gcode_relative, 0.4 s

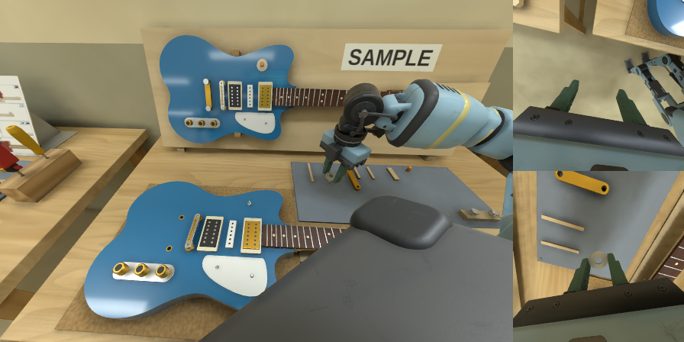R 366 -418 940, -1 -1 -100, -100 8 1, 33. L 354 400 1031, 0 1 -100, -59 -81 0, 70. Base. Head -32 45. Camera 186 -43 1304, 60 -37 -71, -53 -85 0

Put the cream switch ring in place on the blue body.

T1 G91 G1 X27.4 Y107.8 Z-0.2 A0.0 B0.0 C0.0 S22.4
T2 G91 G1 X0.0 Y0.0 Z0.0 A0.0 B0.0 C0.0 S69.1
